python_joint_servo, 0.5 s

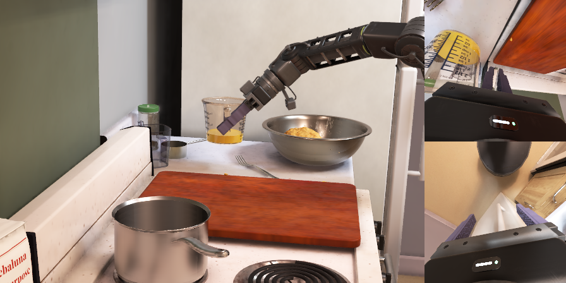R joints -69 5 -59 105 -16 77 14, 433 -197 1068, 0 0 -100, 0 100 0, 110. L joints 40 22 28 86 -79 51 67, 611 571 1052, 39 61 -69, -77 63 12, 12. Torso joints 529. Camera -717 1766 1481, 73 -64 -25, -65 -76 2
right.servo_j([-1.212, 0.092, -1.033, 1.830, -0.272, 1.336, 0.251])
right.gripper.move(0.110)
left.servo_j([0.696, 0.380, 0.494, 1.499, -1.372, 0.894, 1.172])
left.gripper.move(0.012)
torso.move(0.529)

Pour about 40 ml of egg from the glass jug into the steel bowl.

right.servo_j([-1.212, 0.092, -1.033, 1.832, -0.273, 1.335, 0.252])
left.servo_j([0.642, 0.226, 0.522, 1.596, -1.363, 0.961, 1.025])
left.gripper.move(0.000)
